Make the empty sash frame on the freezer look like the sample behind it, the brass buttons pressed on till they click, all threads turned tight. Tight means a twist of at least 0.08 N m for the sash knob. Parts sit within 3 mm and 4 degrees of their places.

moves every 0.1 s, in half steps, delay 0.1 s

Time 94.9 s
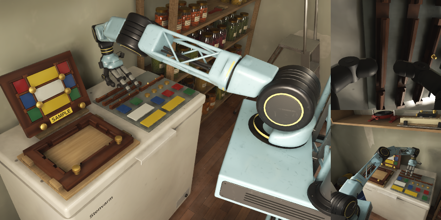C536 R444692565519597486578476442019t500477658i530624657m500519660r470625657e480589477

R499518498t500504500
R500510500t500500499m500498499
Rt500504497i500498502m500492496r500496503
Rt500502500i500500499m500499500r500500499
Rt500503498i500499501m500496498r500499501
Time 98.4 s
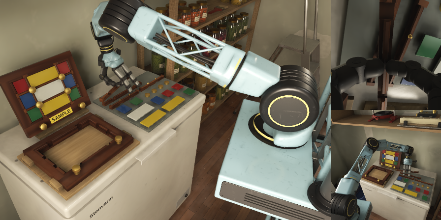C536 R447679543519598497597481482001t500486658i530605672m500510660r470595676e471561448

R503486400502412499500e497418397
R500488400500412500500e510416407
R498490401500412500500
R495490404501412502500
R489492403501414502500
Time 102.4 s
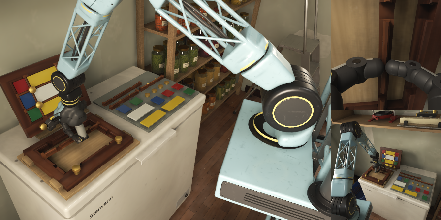C536 R416690463487599509422485561001t500486658i530605672m500510660r470595676e483527427

R502514499513500510500
R502510499511502512500
hold
R500502500502500503500
hold
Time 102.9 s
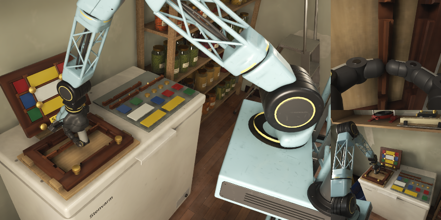C536 R416692463480597516424475560001t500486657i530605672m500510661r470595676e482526422

hold
Rt500505498i500502498m500492496
Rt500502499i500501499m500497499
R501498502t500499500i500501500m500501500
R501494502
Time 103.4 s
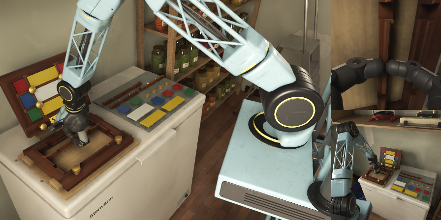C536 R416692463480597516424475560002t500486657i530603674m500510661r470595676e482526422

R505480506t500498500m500501500
R512464513t500497500i500505497m500503500r500505497
R534452535t500496500i500512492m500506499r500516491
R553452560t500497500i500515489r500520488
R565460586m500503500r500519488
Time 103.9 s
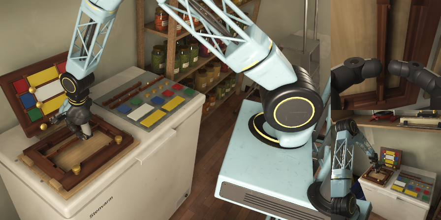C536 R424682472480597516424474560011t500482657i530616664m500516660r470611667e489519426

R570470600i500509492m500501500r500515490
R568480607i500505496
R565486614i500505496r500506495
R558492617499498498500
R553496620i500504496
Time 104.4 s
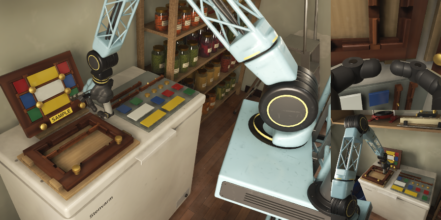C536 R438678496480597516423475559011t500481657i530622659m500516660r470624658e502514448

R547500622
R543502623
R538504624
R534506625498500501500
R529510626
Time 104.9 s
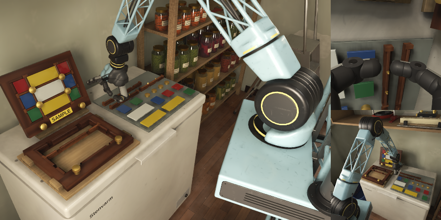C536 R449679527481597515423476559012t500481657i530625657m500516660r470625657e512519470

R523514628
R516522618
R511526604
R508530577
R503530548
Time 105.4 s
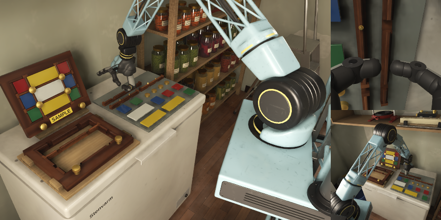C536 R453684555481597514423476559012t500481657i530625657m500516660r470625657e517531487

R500522520
R499508506
hold
hold
hold
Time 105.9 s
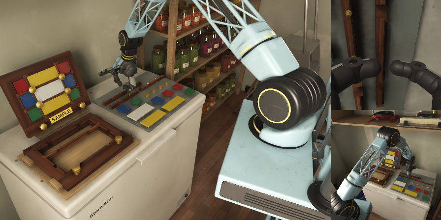C536 R453687558481597515423476559012t500481657i530625657m500516660r470625657e517534490

hold
R501510502
R502520503
R501530504500498500500
R501532504
R501528502
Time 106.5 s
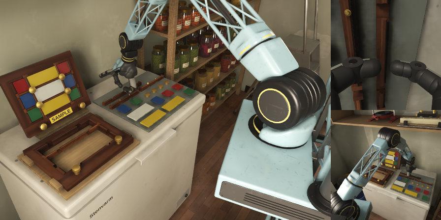C536 R453691559481597514423476559011t500482657i530625657m500516660r470625657e516537491

R500530500502500499500
R498530501t500499503
Rt500498504
hold
Rt500497505
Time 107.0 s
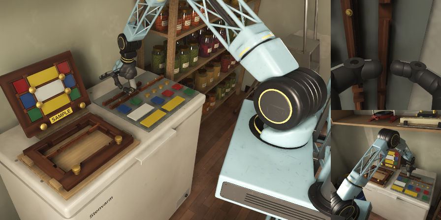C536 R454692558484598513422479559009t500484655i530625657m500516660r470625657e514538491

Rt500496505
R498526501t500496505
R498522501t500496505
R498516501t500496505
R498510501t500495505
R498502501
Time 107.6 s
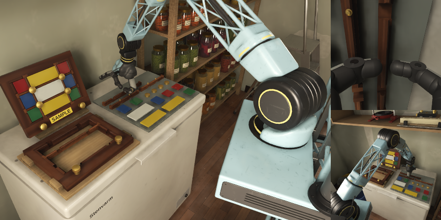C536 R453691558484598513422479559011t500482658i530625657m500516660r470625657e515538490

R501494502t500496503
R503490500
Rt500498500
R500496500t500502497
Rt500503497
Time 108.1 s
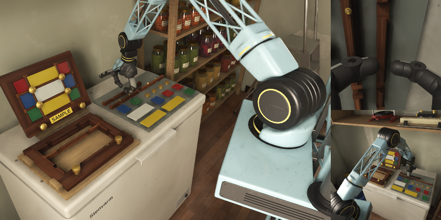C536 R453690559481597515422476559014t500479661i530625657m500516660r470625657e516536490

hold
R500498500
R500490500500492500500t500501499
R500482500500482500500
R501482502498460501500
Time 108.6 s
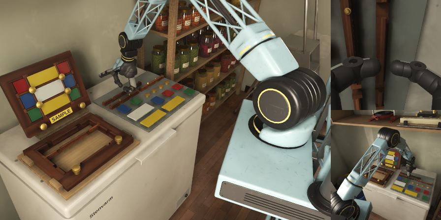C536 R453688559481597514419476554011t500482658i530625657m500516660r470625657e518535491

R501490502498440501500
R502496503500424503500e569520558
R501498502500416503500
R498498501498412501500
R501498504498412501500
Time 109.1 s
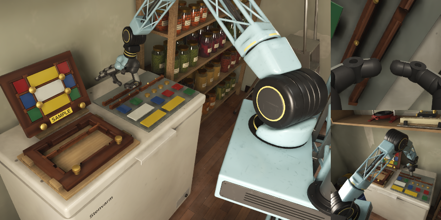C536 R453686558476597501403476502011t500482658i530625657m500516660r470625657e533540504

R499500506498412501500
R500498503498412501500
R497498502498412501500
R498500501498412501500
R498500501500412500500
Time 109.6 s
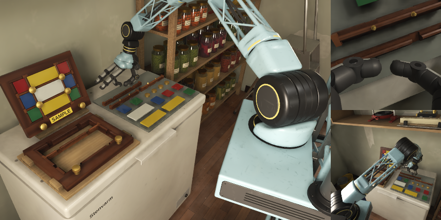C536 R453686559482597483429476434011t500482658i530625657m500516660r470625657e541553514

R498498501500412500500
R496498501500412500500
R496500501500414500500
R496500498500414500500
R496498498500412500500
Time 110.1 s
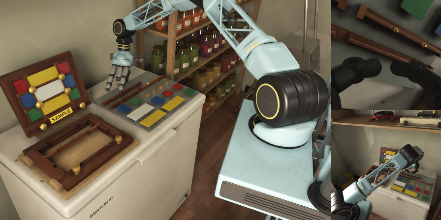C536 R453685559498597476495476403011t500482658i530625657m500516660r470625657e536564516

R496498498500412500500
R497498500502414499500
R498500497502418499500
R498500497502426499500
R500506497500446500500
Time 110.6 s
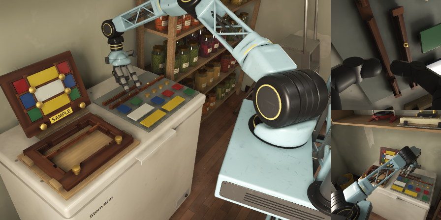C536 R453685559517597482567476430011t500482658i530625657m500516660r470625657e530569515

R500512497500466500500
R500510497500484500500
hold
R500500500
hold
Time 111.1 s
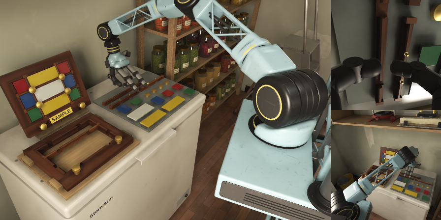C536 R453687559520597485577475442011t500482658i530625657m500516660r470625657e528570514

hold
R502510499
R503522498
R502534496502502499500e504520505
R500534497e499524506
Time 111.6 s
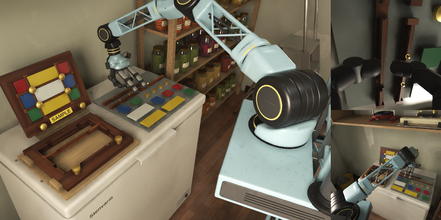C536 R453692558520597485577475441011t500482658i530625657m500516660r470625657e528572515

R502530499e497518502
R500520500e496512501
hold
R500504500
hold
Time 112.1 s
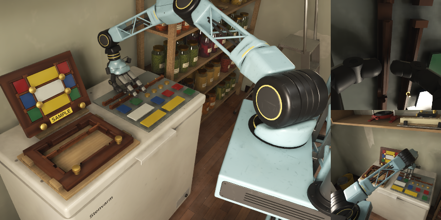C536 R454695558520597486577475441011t500482658i530625657m500516660r470625657e528575515

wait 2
Rt500503500m500497500
R500498500501500502500t500505500m500495500
Rm500495500
R500498500501500502500t500504500m500495500
Rt500504500m500495500
R502500499501500502500t500499500m500499500
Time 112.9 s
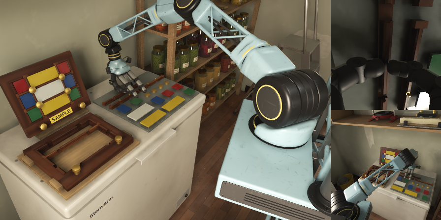C536 R453695558519597486577477440001t500487658i530625657m500511661r470625657e529574515

R502500499t500501498i500498502m500496497r500498501
Rt500503497i500494505m500492495r500493506
R499496498501500502500t500505497i500493506m500491494r500493506
R499494498i500492506r500492506
R500488500t500506497i500492506m500490495r500492506
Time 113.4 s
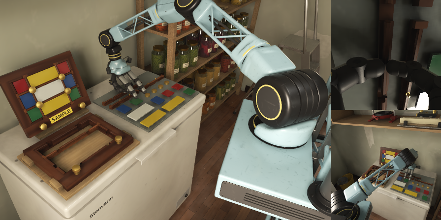C536 R454695558518598487577478440001t500486658i530619662m500510660r470618662e530572516

R500486500i500492506r500492506
R500480500i500492505r500492505
R500476500i500492505m500491495r500492505
R500482500t500507496i500492505r500492505
Ri500492505r500492505
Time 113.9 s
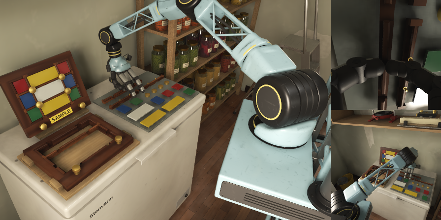C536 R454690558518598487577478440001t500486659i530606671m500510660r470605671e530569515

Ri500492504r500492504
Ri500493503r500495502
Ri500495502r500497501
R499490496501500502500i500496502r500497501
R497472490
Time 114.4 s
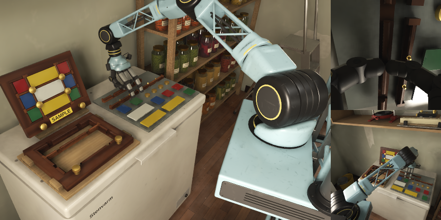C536 R454690558518598487577478440000t500486659i530597675m500510660r470597675e530569515

R492454466
R484448435
R477456402
R474464382503500500500
R471472372e490436467
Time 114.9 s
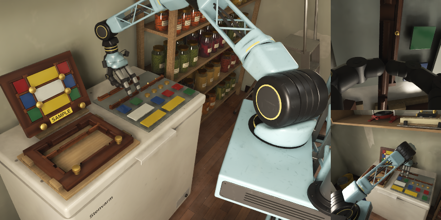C536 R450680543517598488577480440000t500486659i530594676m500510660r470595676e531554510

R470480367501500502500e485446466
R470486370501500502500e479454466
R470490370e471458462
R469492368501500502500e467464460
R470496367e463470458
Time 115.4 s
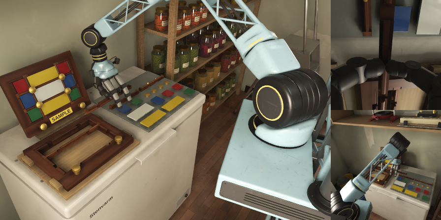C536 R442676507515598491577483439000t500486659i530594677m500510660r470595676e525541500

R470498367503500500500e460472457
R469500368e455476454
R469504368501498502500e451482452
R470508370501498502500e450488450
R472512373
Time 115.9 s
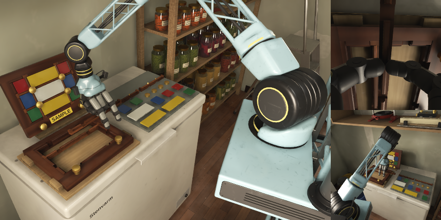C536 R434677474514599494578485439000t500486659i530594677m500510660r470595676e513535488

R474518382
R478524404500500500500
R485528434
R492524463
hold
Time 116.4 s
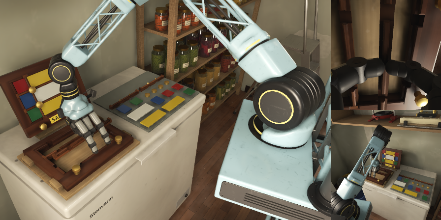C536 R429683453514599495578485439000t500486659i530594677m500510660r470595676e503537479

R500504500
hold
hold
R500500500501500502500
R502504499507500510500t500507495m500492496
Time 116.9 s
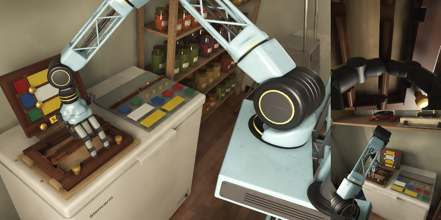C536 R429683453514599494578485439000t500486659i530594677m500510660r470595676e503537479

R503508498513500518500
R505508496512500516500
R503508498
R501510502
R501512502
